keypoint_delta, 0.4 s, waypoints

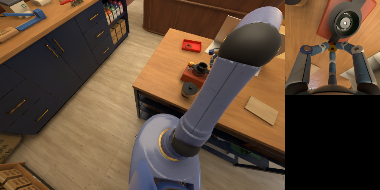R 435 478 435, -1 100 0, 53 0 85, 19, tips 0 -18 146, 15 9 146, -15 9 146. Base. Head 8 62. Camera 627, 0 88 47, 100 0 0

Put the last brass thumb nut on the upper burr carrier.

R500510500508499513491499486t500507497i491494495m508496496 B500500500 E499500
